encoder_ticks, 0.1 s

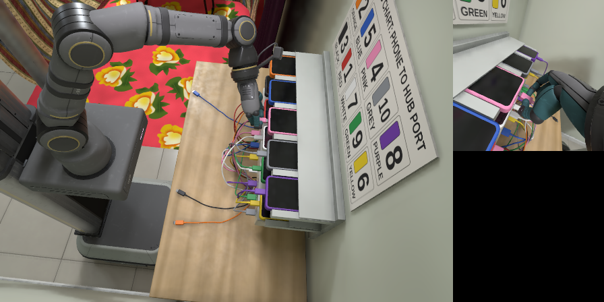R joints -22 23 5 87 133 -79 -37, 532 79 238, 41 -5 -91, -8 -100 2, 3, tips 15 28 90, 15 49 93, 6 38 53. Torso joints 528. Base. Camera 459 -325 832, -1 46 -89, 99 10 4
1792,2314,2104,3033,3557,1151,1629,3,15,28,90,15,49,93,6,38,53,528,0,0,2048

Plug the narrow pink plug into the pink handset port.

1794,2328,2104,3012,3556,1148,1622,0,19,46,80,19,32,81,6,38,54,528,0,0,2048
